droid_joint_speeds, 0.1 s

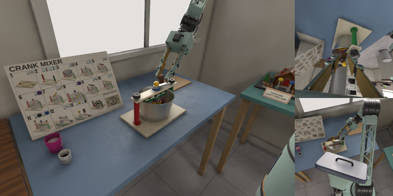R joints 0 45 109 45 67 24, 629 220 185, -42 64 -64, -84 -54 0, 38. Torso joints 150. Base. Camera -10 607 488, 78 -37 -51, -41 -91 3

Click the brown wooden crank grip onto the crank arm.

[0.00, 0.00, 0.00, 0.00, 0.00, 0.00, 0.78, 0.000, 0.000, 0.000, 0.00]
